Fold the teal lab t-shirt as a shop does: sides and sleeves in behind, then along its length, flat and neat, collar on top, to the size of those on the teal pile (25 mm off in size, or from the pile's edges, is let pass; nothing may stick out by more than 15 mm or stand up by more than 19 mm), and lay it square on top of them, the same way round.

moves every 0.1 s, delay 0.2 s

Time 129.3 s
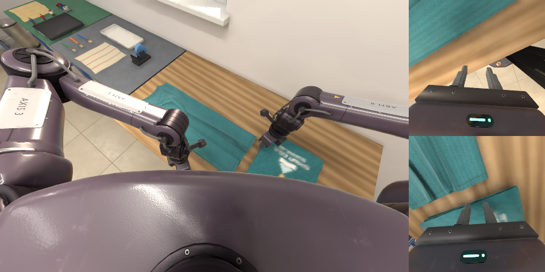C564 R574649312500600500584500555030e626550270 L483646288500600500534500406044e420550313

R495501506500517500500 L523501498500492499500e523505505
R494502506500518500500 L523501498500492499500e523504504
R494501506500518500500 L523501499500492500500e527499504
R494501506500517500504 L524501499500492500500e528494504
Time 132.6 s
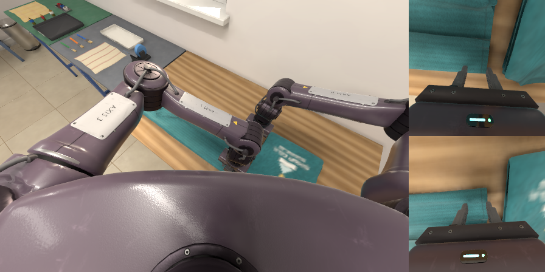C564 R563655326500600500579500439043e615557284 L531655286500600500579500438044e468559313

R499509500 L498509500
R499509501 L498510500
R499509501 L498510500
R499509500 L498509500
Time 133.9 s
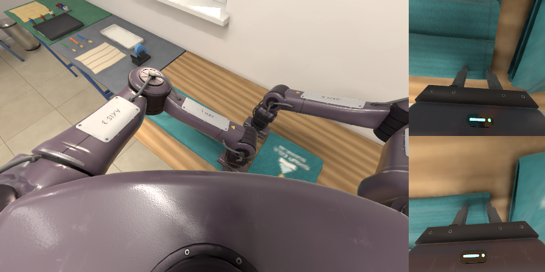C564 R563663328500600500579500439043e613560286 L530663286500600500579500438044e469563312

L499502499
R499501499 L499502499
L499502499
R499502499 L499502499
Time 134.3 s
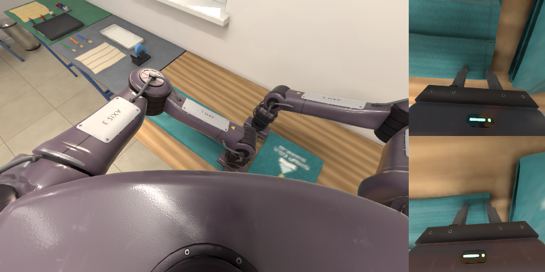C564 R563663328499600500579501439043e614560285 L530664286500600500579500438044e469563312

hold
hold
R499502499
L499502499
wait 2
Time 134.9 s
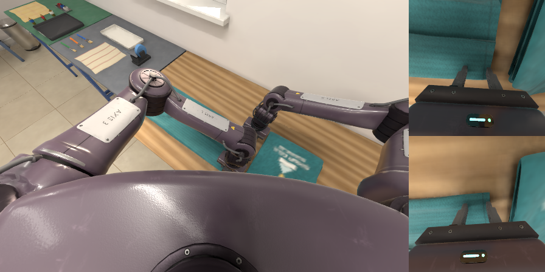C564 R563664328500600500579500439043e613561286 L530664287500600500579500438044e469563312

R499501499500500500497 L499502499500499500495
hold
R499502499
hold
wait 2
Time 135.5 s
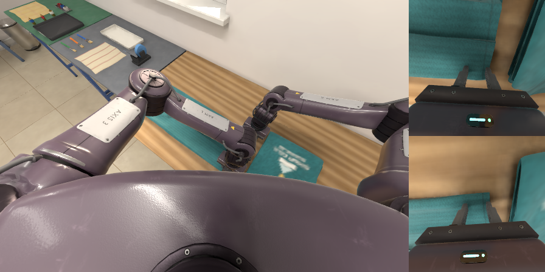C564 R563664328500600500579500439043e613561286 L531664287500600500579500439039e469563312

R499502499500500500497
hold
R500501499501500500496 L498503500500500500494
hold
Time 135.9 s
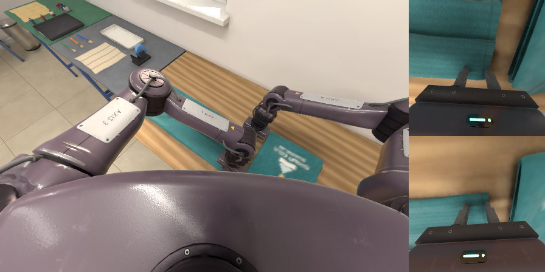C564 R563664328500600500579500439037e613561286 L531664287500600500579500439039e469563312

hold
R500502499
L498502499
hold
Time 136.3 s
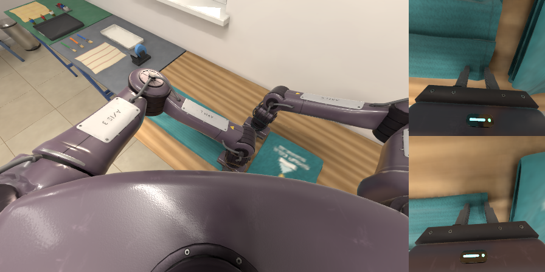C564 R563664328500600500579500439034e613561286 L531664287501600500579499439034e469563313

R499503499500500500494 L499503500501500501493
R499502499
R500502499500500500493 L498502499
R500502499500500500504
hold
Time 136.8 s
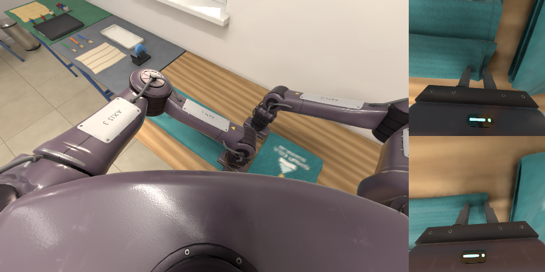C564 R563664328500600500579500439034e613561286 L531664287500600500579500439027e469563312

hold
R499503498500500500494 L498503499500500500494
hold
R500502499
hold
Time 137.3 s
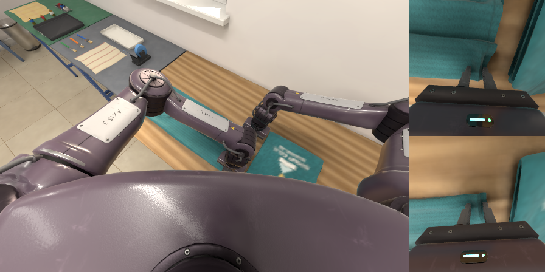C564 R563664328500600500579500439028e613561286 L531664287501600500579500439027e469563312

hold
R499503498
R499502498500500500493 L498503500500500501494
hold
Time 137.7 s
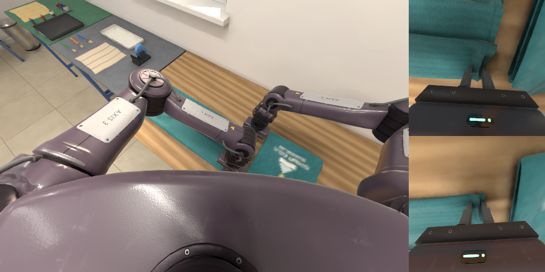C564 R563664328500600500579500439022e613561286 L531664287501600500579500439021e469563312

R500503498500500500492 L498503499500500500492
R500503498500500500492 L498503499500500500492
L498503500500500501495
L498503500500500501495
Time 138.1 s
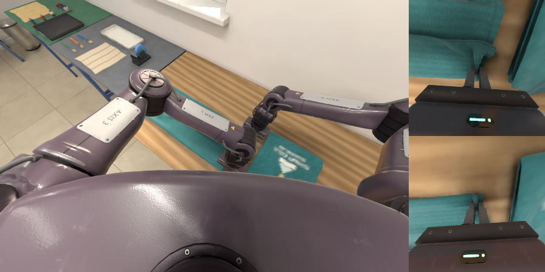C564 R563664328499600500579501439008e613561286 L531664287501600500579500439009e469564313

R500502499
hold
hold
hold
hold
R500503498
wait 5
R500502499
hold
hold
R500503498
hold
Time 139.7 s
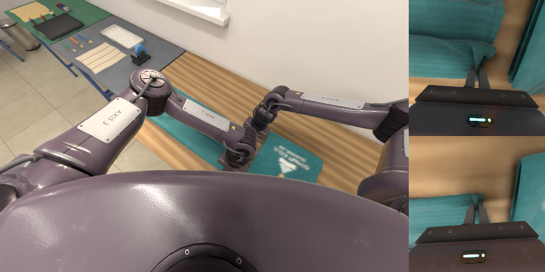C564 R563664328499600500579501439008e614561286 L531664287500600500579500439008e469564312

hold
hold
hold
R500502499
hold
hold
hold
R500503499
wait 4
R500502498
hold
hold
R499503499
hold
hold
R500502499
hold
hold
hold
R500503498
hold
hold
R500502499
